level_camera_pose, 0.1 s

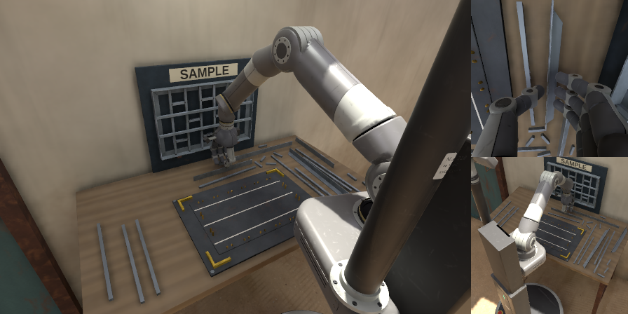R -28 620 954, -3 100 6, -51 -7 86, 18, tips 0 -22 176, 30 20 178, 0 20 178, -30 20 178. Base. Camera 680, 2 53 85, 100 -3 0
R493655488497600506449493586018t500500500i500500500m500500500r500500500 B500500500

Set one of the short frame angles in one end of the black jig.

R493656488497600506449493586018
